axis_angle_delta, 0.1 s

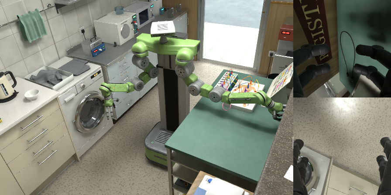R 396 -342 751, -2 3 -100, 87 48 0, 126, tips 18 -74 147, 18 74 147, -18 74 147, -18 -74 147. L 100 946 909, -30 73 -62, -5 -66 -75, 39, tips 18 28 131, 18 -28 131, -18 -28 130, -18 28 131. Base. Camera 1706 896 2111, -68 -45 -57, -49 86 -9

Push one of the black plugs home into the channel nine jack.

right position: 0.0 0.0 0.0; thumb: 0.0 0.0 0.0; index: 0.0 0.0 0.0; middle: 0.0 0.0 0.0; ring: 0.0 0.0 0.0
left position: -2.8 2.0 -0.8; rotation: 0.39 -0.75 0.53 17.1; gripper: 4.0; index: 0.0 -0.1 0.0; middle: 0.0 0.0 0.0; ring: 0.0 0.0 0.0
base: 0.0 0.0 0.0
